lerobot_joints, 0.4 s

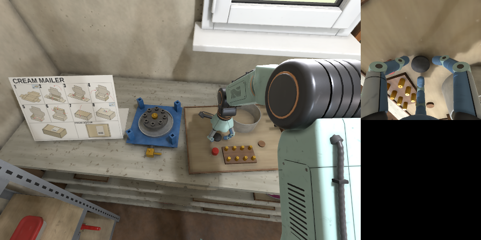R joints -22 44 93 -4 37 55, 491 210 858, 0 0 -100, 86 -50 0, 56, tips 0 -36 146, 31 18 146, -31 18 146. Torso joints 302. Base. Camera 40 235 1545, 56 20 -81, 33 -94 0
{"j1.pos": -22.4, "j2.pos": 44.3, "j3.pos": 93.2, "j4.pos": -3.7, "j5.pos": 37.2, "j6.pos": 55.4, "grip.pos": 39, "thumb_x.pos": 0.0, "thumb_y.pos": -36.1, "thumb_z.pos": 146.3, "index_x.pos": 30.9, "index_y.pos": 17.9, "index_z.pos": 146.5, "middle_x.pos": -31.0, "middle_y.pos": 17.7, "middle_z.pos": 146.2, "t1.pos": 301.9, "forward.pos": 0.0, "left.pos": 0.0, "turn_left.pos": 0.0}

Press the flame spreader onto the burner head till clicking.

{"j1.pos": -22.3, "j2.pos": 45.4, "j3.pos": 93.2, "j4.pos": -3.8, "j5.pos": 36.0, "j6.pos": 55.5, "grip.pos": 24, "thumb_x.pos": 0.0, "thumb_y.pos": -29.1, "thumb_z.pos": 144.7, "index_x.pos": 23.3, "index_y.pos": 13.6, "index_z.pos": 144.3, "middle_x.pos": -23.5, "middle_y.pos": 13.3, "middle_z.pos": 144.1, "t1.pos": 301.9, "forward.pos": 0.0, "left.pos": 0.0, "turn_left.pos": 0.0}
